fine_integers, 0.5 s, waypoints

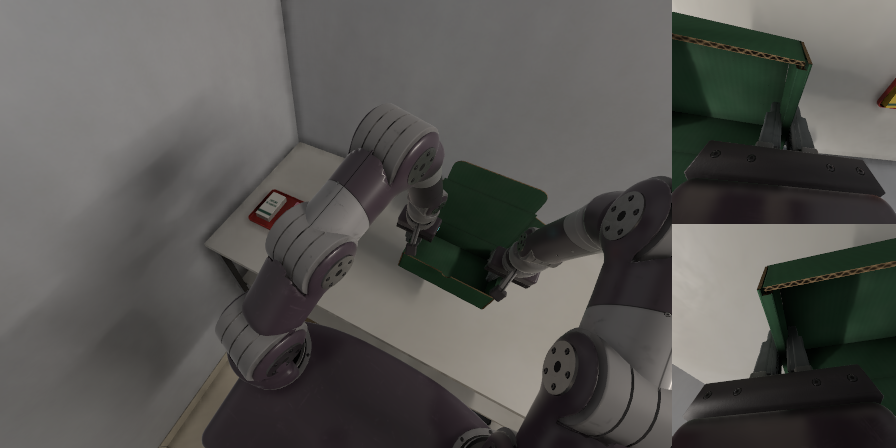R 482 -167 156, 21 -1 -98, 6 100 0, 14. L 497 58 156, 20 -2 -98, 6 100 0, 14. Base. Head 29 54. Camera 8 36 842, 51 28 -81, 48 -88 0
48243,-16658,15583,826,29325,-29,1381,49743,5757,15614,891,29348,-156,1377,0,0,0,4994,9497

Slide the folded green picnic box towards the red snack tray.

45450,-26155,10583,-165,29382,43,1099,45593,-3341,11614,-108,29326,-38,1085,-9,-36,1,4985,9513
